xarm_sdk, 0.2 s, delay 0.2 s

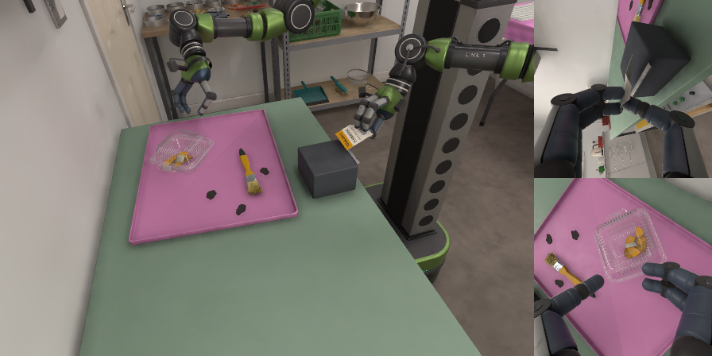R 690 43 963, 31 43 -85, 64 -75 -15, 47, tips 0 -32 129, 12 31 130, -12 32 131. L 304 265 953, 84 47 -28, -24 -14 -96, 0, tips 0 6 129, 12 -7 130, -12 -7 130. Base. Camera 663 900 1411, -14 -75 -64, -97 25 -7
right.set_servo_cartesian([690.1, 42.9, 962.8, -170.3, -30.4, 35.5])
right.set_gripper_position(315)
right.move_thumb(0.0, -32.4, 129.3)
right.move_index(11.5, 31.3, 130.4)
right.move_middle(-11.5, 31.5, 131.0)
left.set_servo_cartesian([303.9, 264.9, 953.1, -106.2, 0.0, -60.9])
left.set_gripper_position(0)
left.move_thumb(0.0, 5.8, 128.6)
left.move_index(11.5, -6.7, 130.0)
left.move_middle(-11.5, -6.8, 129.9)
base.move(0.0, 0.0, 0.0)

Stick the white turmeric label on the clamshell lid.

right.set_servo_cartesian([689.5, 40.9, 963.6, -170.2, -30.5, 35.5])
right.set_gripper_position(318)
right.move_thumb(0.0, -33.0, 129.3)
right.move_index(11.5, 31.2, 130.4)
right.move_middle(-11.5, 31.6, 130.9)
left.set_servo_cartesian([395.7, 248.4, 986.1, -111.6, 0.2, -61.2])
left.move_thumb(0.0, 2.8, 126.6)
left.move_index(11.5, -2.7, 128.0)
left.move_middle(-11.5, -3.8, 127.9)
base.move(0.3, 0.2, 0.0)
